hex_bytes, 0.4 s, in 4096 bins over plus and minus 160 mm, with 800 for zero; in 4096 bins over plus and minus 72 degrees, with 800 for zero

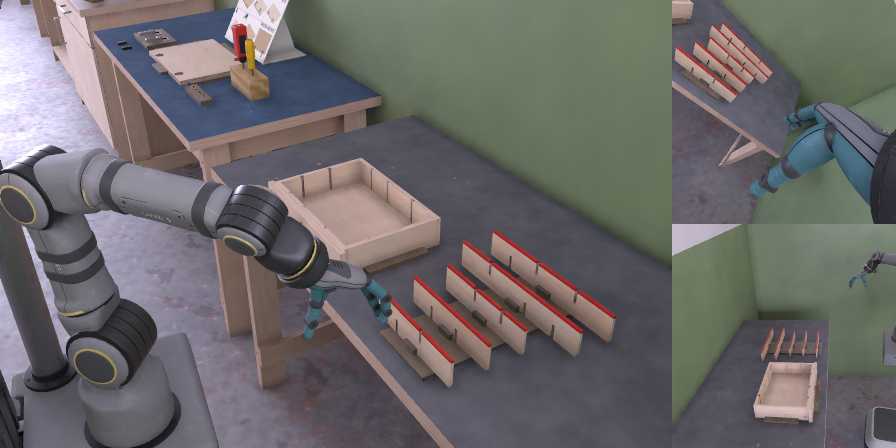R -10 590 708, 0 100 0, 94 0 34, 81, tips 13 -10 103, 20 89 104, 5 90 105. Base. Camera 1778, -2 53 85, 100 4 0

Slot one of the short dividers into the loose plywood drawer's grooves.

7FC8098038008008000008008008008008008008008008009FCA0A821
